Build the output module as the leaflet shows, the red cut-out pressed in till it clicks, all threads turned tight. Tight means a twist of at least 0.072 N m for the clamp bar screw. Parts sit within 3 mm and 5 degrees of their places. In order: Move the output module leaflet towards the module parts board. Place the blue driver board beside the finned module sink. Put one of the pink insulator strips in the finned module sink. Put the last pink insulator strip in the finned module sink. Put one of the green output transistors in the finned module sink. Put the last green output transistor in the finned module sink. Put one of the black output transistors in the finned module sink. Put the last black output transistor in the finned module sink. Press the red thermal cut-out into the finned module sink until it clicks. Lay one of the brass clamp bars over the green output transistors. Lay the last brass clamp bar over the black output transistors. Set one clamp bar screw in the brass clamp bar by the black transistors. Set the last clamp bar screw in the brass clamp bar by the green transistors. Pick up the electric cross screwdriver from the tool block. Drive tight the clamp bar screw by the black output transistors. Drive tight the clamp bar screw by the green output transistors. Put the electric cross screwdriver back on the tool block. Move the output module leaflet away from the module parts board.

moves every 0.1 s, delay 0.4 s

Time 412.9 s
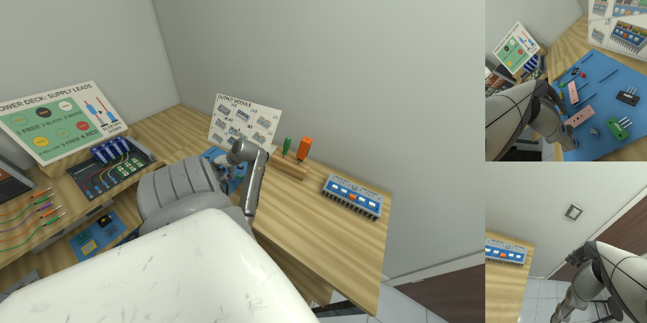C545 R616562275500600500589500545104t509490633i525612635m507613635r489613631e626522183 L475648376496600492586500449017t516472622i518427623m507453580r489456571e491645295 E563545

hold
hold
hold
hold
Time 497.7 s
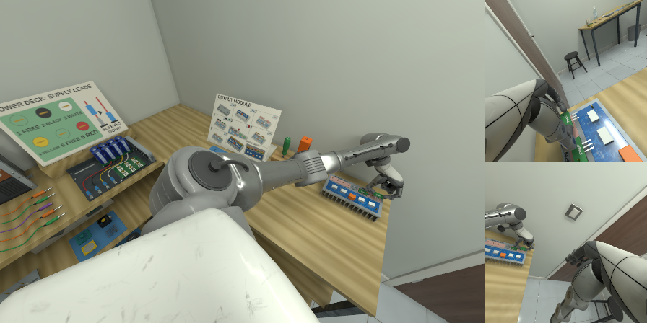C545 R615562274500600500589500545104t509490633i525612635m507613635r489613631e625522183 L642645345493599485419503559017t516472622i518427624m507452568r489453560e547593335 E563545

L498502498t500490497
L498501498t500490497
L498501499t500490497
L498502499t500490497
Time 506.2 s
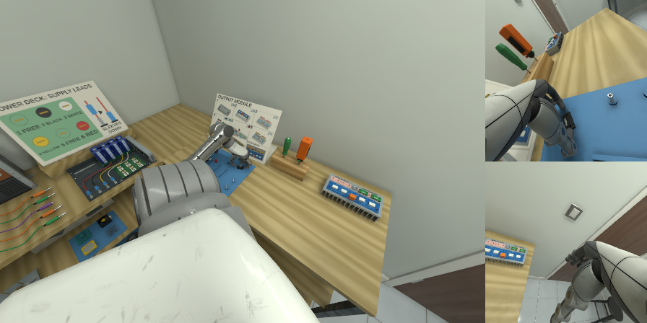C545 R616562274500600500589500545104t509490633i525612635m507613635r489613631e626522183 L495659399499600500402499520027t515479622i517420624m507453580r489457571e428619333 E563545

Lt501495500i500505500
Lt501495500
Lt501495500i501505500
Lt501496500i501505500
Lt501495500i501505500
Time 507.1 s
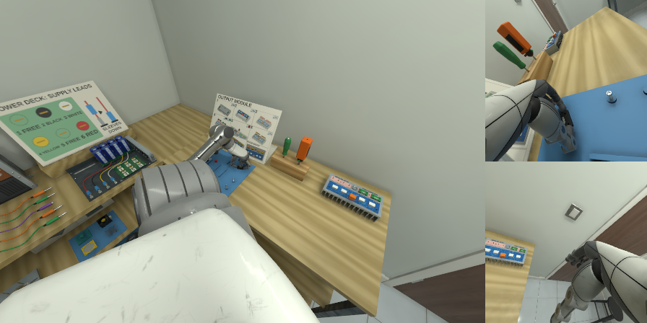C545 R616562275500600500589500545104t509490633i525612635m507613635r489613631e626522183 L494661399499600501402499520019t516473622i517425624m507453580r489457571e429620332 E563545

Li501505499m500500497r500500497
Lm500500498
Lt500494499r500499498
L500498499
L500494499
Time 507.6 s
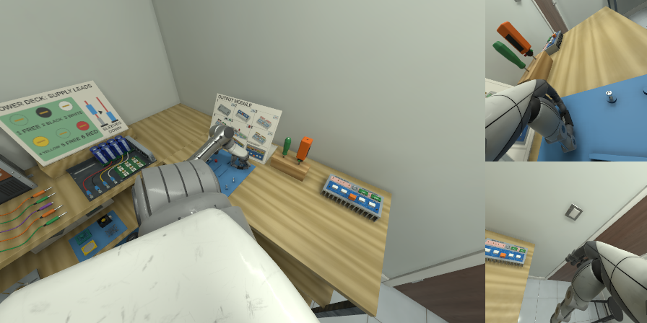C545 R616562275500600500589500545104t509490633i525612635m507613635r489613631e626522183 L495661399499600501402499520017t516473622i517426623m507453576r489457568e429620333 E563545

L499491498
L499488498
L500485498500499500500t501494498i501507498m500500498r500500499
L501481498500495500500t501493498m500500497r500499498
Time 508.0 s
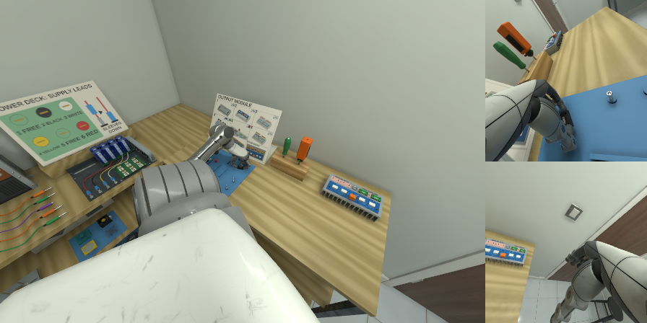C545 R616562275500600500589500545104t509490633i525612635m507613635r489613631e626522183 L495660399499600501402499520017t516472622i518427623m507453574r489455566e429620333 E563545

L502478497500490500500t501492498i501508497r500499497
L506475493499486499500t501491498i501509497m500499498
L510474488499483499500
L515478483499482499500t501490497i502510496m500499497r500499498
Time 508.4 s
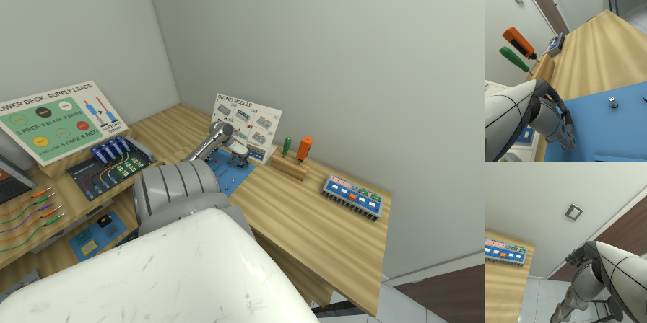C545 R616562274500600500589500545104t509490633i525612635m507613635r489613631e626522183 L495655399498600501402498518016t516472622i518426623m507452573r489455565e428618333 E563545

L519483480499482499500e509515487
L522488478499482499500e513517486
L523491477499482499500e515518485
L523495476499482499500e517518484
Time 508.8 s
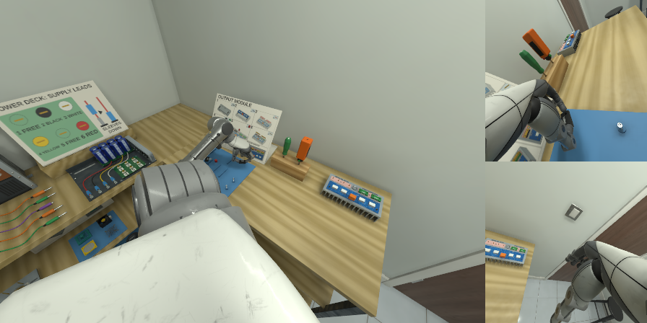C545 R616562274500600500589500545104t509490633i525612635m507613635r489613631e626522183 L498645396499600499400499496017t516472622i518426623m507452571r489454563e426619330 E563545

L523498475499482499500e520519483
L523499475499482499500e523519482
L523499476499482499500e526519482
L523499476499482499500e529519482
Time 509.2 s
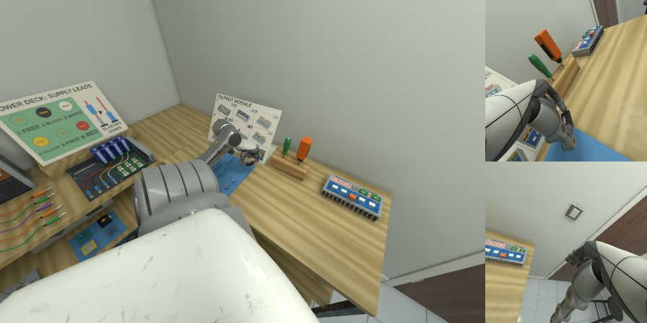C545 R616562275500600500589500545104t509490633i525612635m507613635r489613631e626522183 L508640387501600498405500469017t516472622i518426623m507451568r489453561e430626324 E563545

L524499476499482499500
L525499477500482500500
L526498479500482500500
L527498481500482499500
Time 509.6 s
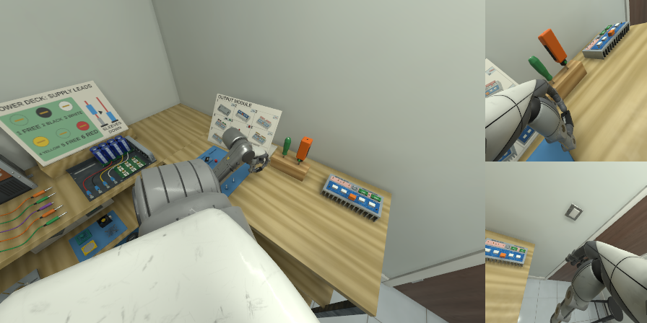C545 R616562275500600500589500545104t509490633i525612635m507613635r489613631e626522183 L518640377503600497417500444017t516472622i518426623m507451568r489453561e439635316 E563545

L528499483500482499500
L529499484499482499500e538507490
L530499486499482499500e531503499
L531499489500482499500e529500505
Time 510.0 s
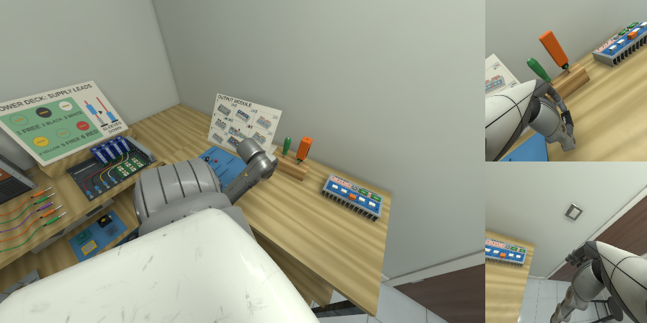C545 R616562275500600500589500545104t509490633i525612635m507613635r489613631e626522183 L529640367505600497436501423017t516472622i518426623m507451568r489453561e453642308 E563545

L531499491501482499500e529499510
L531499493500482499500e537499502
L532499496500482499500e546499492
L533498497500482499500
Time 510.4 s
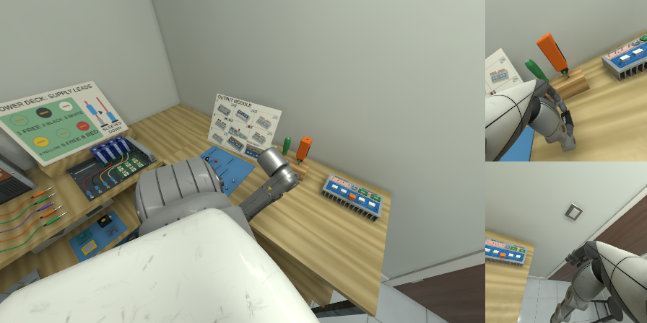C545 R616562275500600500589500545104t509490633i525612635m507613635r489613631e626522183 L542640361508600498460501408017t516472622i518426623m507451568r489453561e468645304 E563545

L532499499500482499500
L532499502501482499500
L532499504501482499500
L531499505501482499500
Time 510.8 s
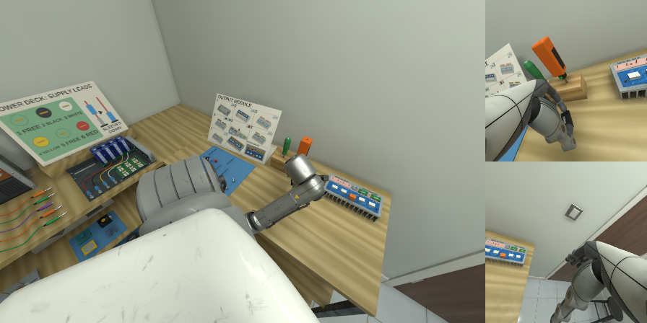C545 R616562275500600500589500545104t509490633i525612635m507613635r489613631e626522183 L556640359509600500486502401017t516472622i518426623m507451568r489453561e484645303 E563545

L531499506501482499500
L531498508501482499500e539483505
L531498508501482499500e538481506
L530499509501482499500
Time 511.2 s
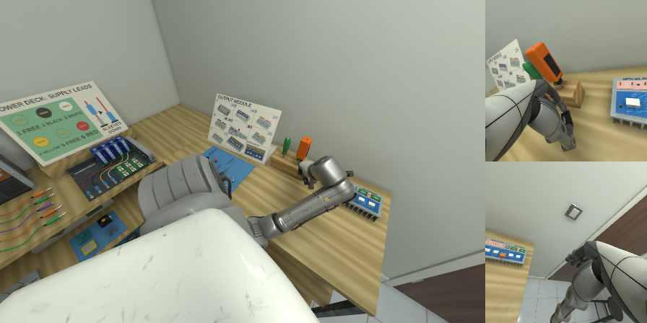C545 R616562275500600500589500545104t509490633i525612635m507613635r489613631e626522183 L570640361510599504514502401017t516472622i518426623m507451568r489453561e503641301 E563545

L531499508501482499500
L531499508501482499500
L531499508501482499500
L530500508501482498500
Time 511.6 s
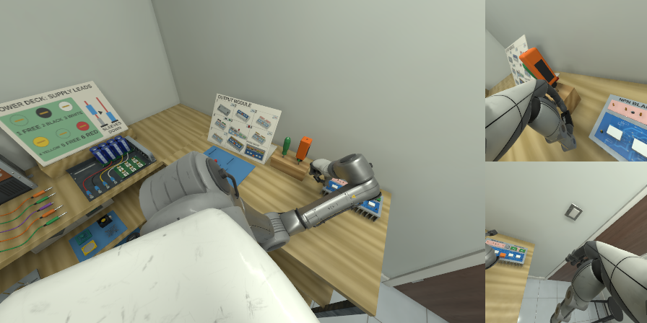C545 R616562275500600500589500545104t509490633i525612635m507613635r489613631e625522183 L584640364510599508541503409017t516472622i518426623m507451568r489453561e519634302 E563545

L529501508502483498500
L526502507502485499500
L520504505501488499500
L511508503500493499500
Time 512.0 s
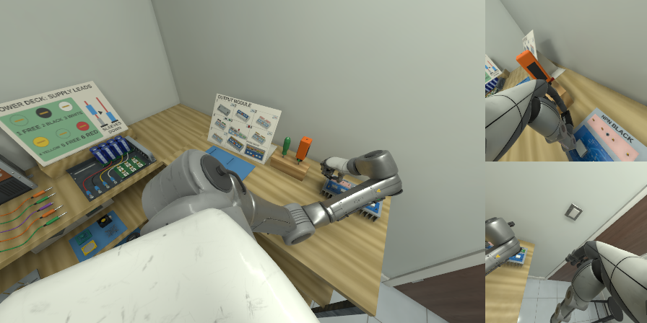C545 R616562274500600500589500545104t509490633i525612635m507613635r489613631e625522183 L598640368508599511565504424017t516472622i518426623m507451568r489453561e536623304 E563545

L503510501
L499506500
hold
hold
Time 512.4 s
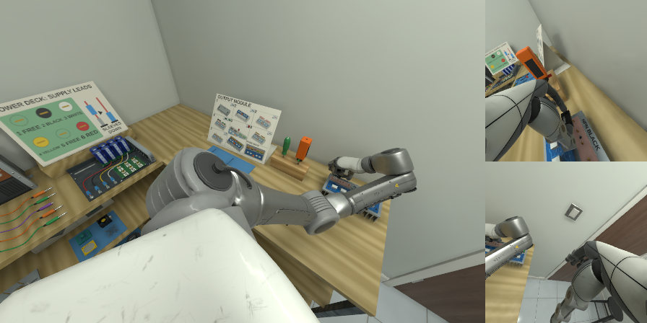C545 R615562274500600500589500545104t509490633i525612635m507613635r489613631e625522183 L608642371506599514579504439017t516472622i518426623m507451568r489453561e549609306 E563545

hold
hold
hold
L498499501
hold
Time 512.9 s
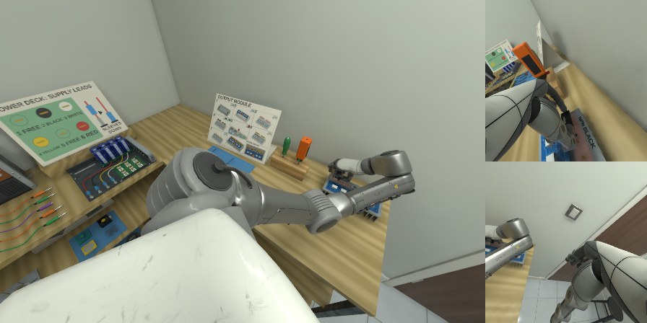C545 R615562274500600500589500545104t509490633i525612635m507613635r489613631e625522183 L609644372506599514580504440017t516472622i518426623m507451568r489453561e550608307 E563545

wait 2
Lt503490498i500510497m500500499r500500499
hold
Lt503490498
Lt503490497
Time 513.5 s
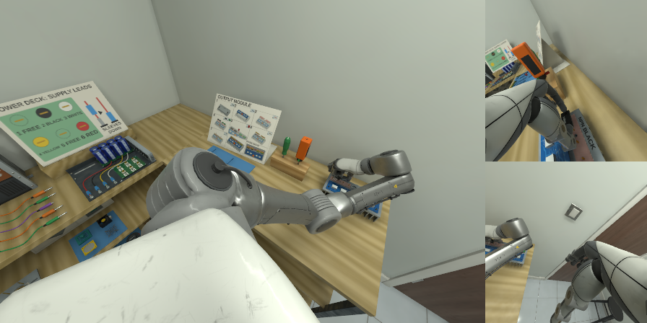C545 R615562274500600500589500545104t509490633i525612635m507613635r489613631e625522183 L609645372506599514580504439017t516472622i518426623m507451568r489453561e550608307 E563545

hold
hold
L500501499500498502500
L501502499499496503500
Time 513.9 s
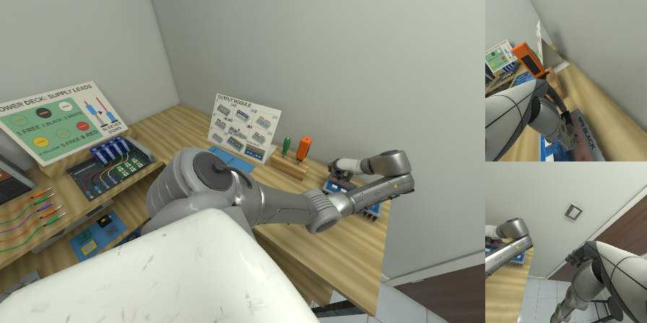C545 R615562274500600500589500545104t509490633i525612635m507613635r489613631e625522183 L609645372506599514580504439017t516471623i517426624m507451567r489453560e550608307 E563545

L501502499
L500502499
L498502499
L498502500500500500500
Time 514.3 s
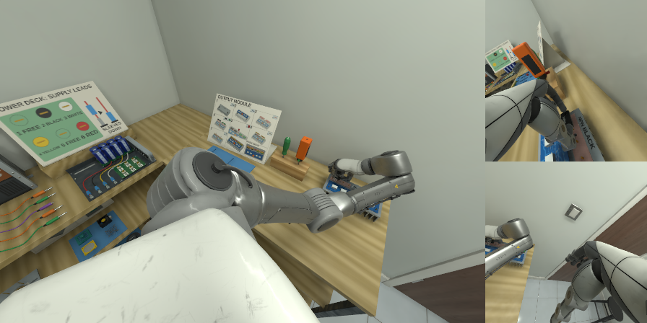C545 R615562274500600500589500545104t509490633i525612635m507613635r489613631e625522183 L609645372504599514581505441017t516471622i517426624m507451567r489454560e551607307 E563545

L498502500
L499501500
L499502499
L499502499
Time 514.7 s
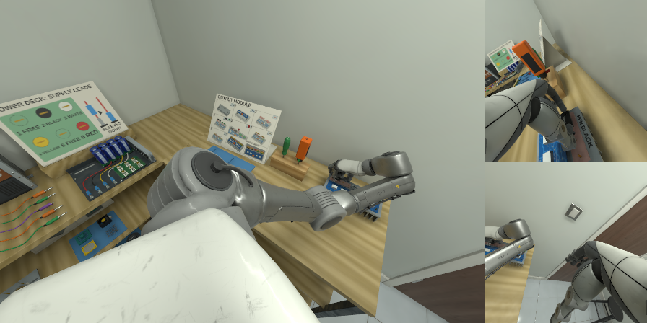C545 R615562274500600500589500545104t509490633i525612635m507613635r489613631e625522183 L609646372503599514582505442017t516471622i517426624m507451567r489454560e552605307 E563545

L498503499
L498502500
hold
hold
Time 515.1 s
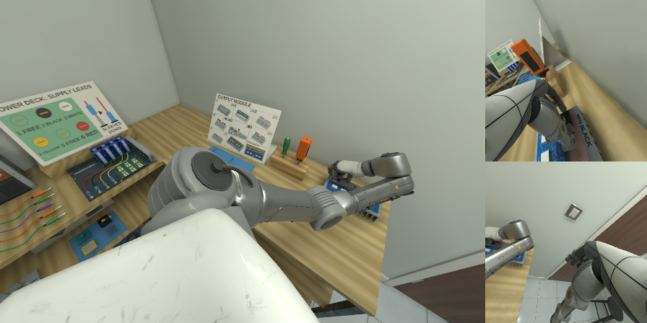C545 R615562274500600500589500545104t509490633i525612635m507613635r489613631e625522183 L609648372503599514582506442017t516471622i517426624m507451567r489454560e552605307 E563545

L499499499
hold
Lt502493498i501508497
Lt501498499i501503499
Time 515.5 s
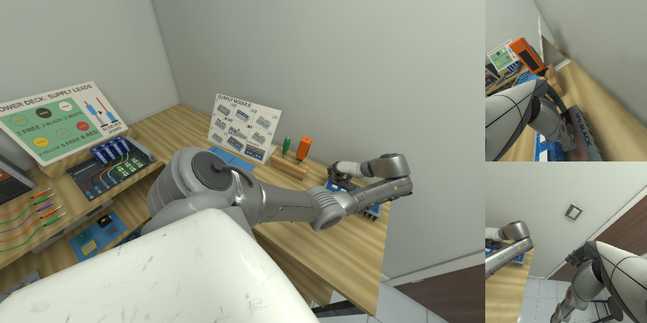C545 R615562274500600500589500545104t509490633i525612635m507613635r489613631e625522183 L609649372503599514582506442017t516471622i517426624m507451567r489454560e552605307 E563545

Lt500501500i500499500
hold
Lt500502500i500499500
Li500498500
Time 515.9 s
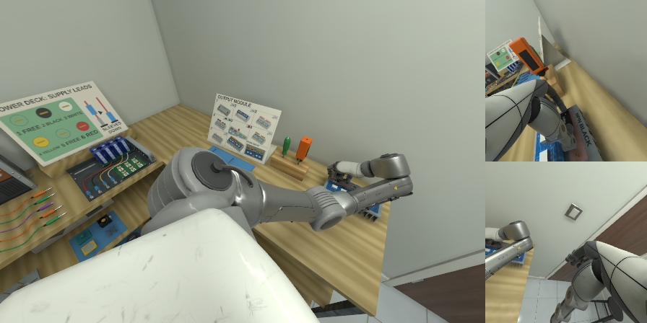C545 R615562274500600500589500545104t509490633i525612635m507613635r489613631e625522183 L609649372503599514582506442017t516471622i517426624m507451567r489454560e552605307 E563545

Lt499504500i499497500
Lt499504501
Lt499504501
Lt499504501
hold
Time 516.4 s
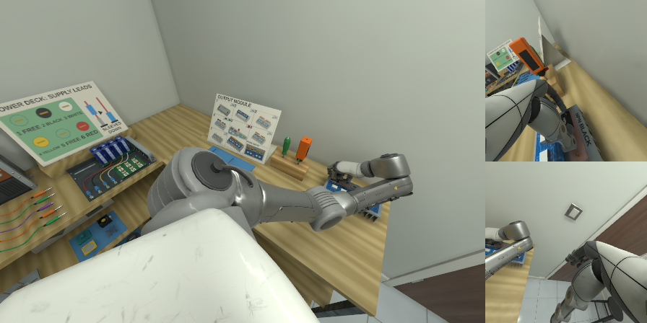C545 R615562274500600500589500545104t509490633i525612635m507613635r489613631e625522183 L610649372503599514582506442018t516472622i517425624m507451567r489454560e552605307 E563545

hold
Lt499504500
hold
L499498499
L498489499
L495480499500501500500
L480479495500503500500t500499500m500501505r500502504
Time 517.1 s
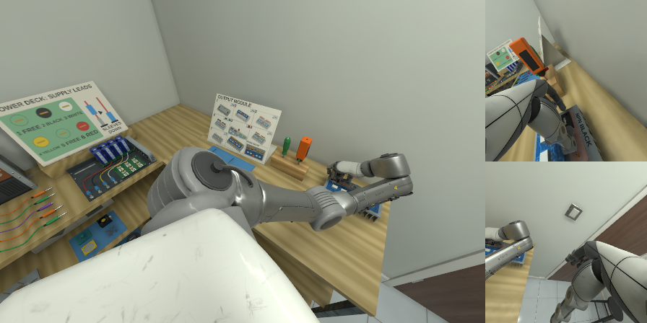C545 R616562274500600500589500545104t509490633i525612635m507613635r489613631e625522183 L610649372503599513582505442022t515475622i517422624m507451567r489454560e553605307 E563545

L463485489500506500500t500498500i500501499m500502508r500501506
L453492486500508500500t500497500m500502508r500501506e468541478
L448496486501508500500m500500506r500501506e468537473
L447498485501507501500m500500505r500501505e466533475
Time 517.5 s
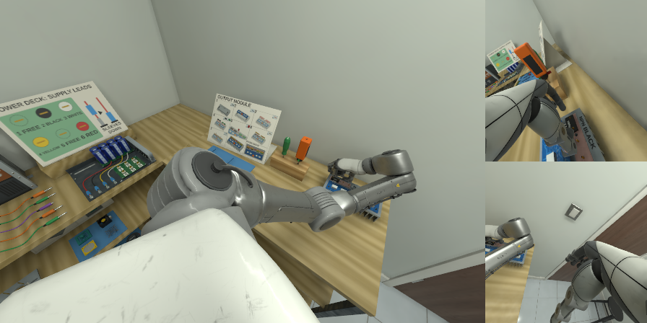C545 R615562274500600500589500545104t509490633i525612635m507613635r489613631e625522183 L608643371503599513581505441026t515478622i517422624m507451568r489454560e552606307 E563545

L448500485500507501500r500501504e464530479
L448501487500508501500m500500502
L447500488500508501500
L446500491500508500500e458523491
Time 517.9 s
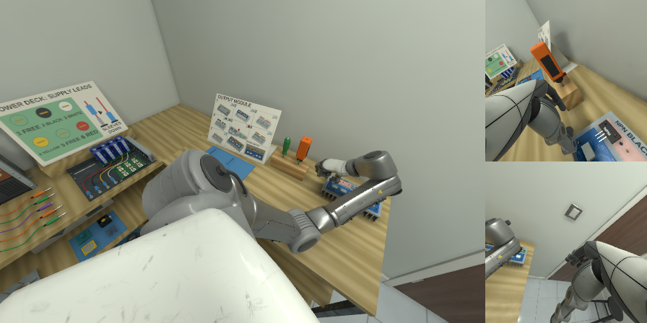C545 R615562274500600500589500545104t509490633i525612635m507613635r489613631e625522183 L588640365506599513574504432021t515476622i517423623m507453577r489456568e538623298 E563545

L445500495500508500500e456520496
L446500499500508501500e455517501
L446500503500507501500e454515506
L447500507499508500500e454512508
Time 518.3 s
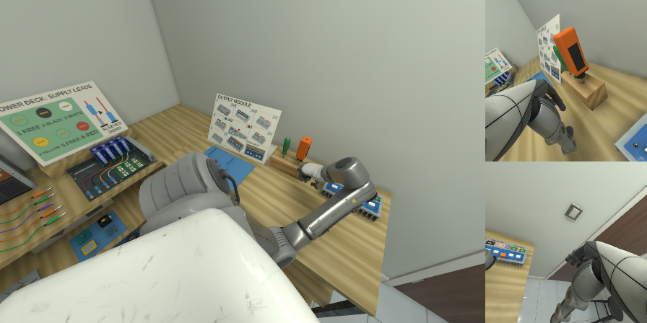C545 R616562275500600500589500545104t509490633i525612635m507613635r489613631e625522183 L566640360508599512565504424021t515475622i517423623m507453580r489456571e521635290 E563545

L448499511499508500500e456509507
L448499515500508500500e457506507
L450499518500508500500e456505509
L451499521500507500500e453502514
